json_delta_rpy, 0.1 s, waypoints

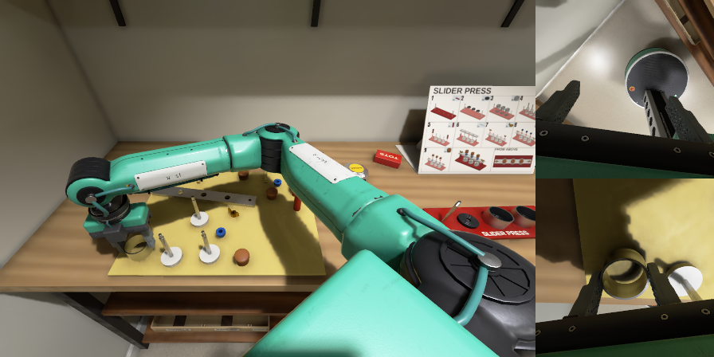R 554 24 43, 0 1 -100, -43 -90 -1, 56. L 351 353 328, 0 0 -100, 0 -100 0, 110. Base. Head -37 42. Camera 122 -49 528, 59 -45 -67, -61 -80 0

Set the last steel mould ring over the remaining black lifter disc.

{"right": {"position": {"x": -6.5, "y": -16.2, "z": 53.7}, "rotation": {"roll": 0.1, "pitch": -0.1, "yaw": 0.0}, "grip": 0.41}, "left": {"position": {"x": -0.3, "y": -0.7, "z": 0.4}, "rotation": {"roll": -0.2, "pitch": -0.1, "yaw": 0.0}}, "base": {"forward": -0.1, "left": -0.1, "turn_left": 0.0}, "head": {"pan": 0.2, "tilt": 0.0}}
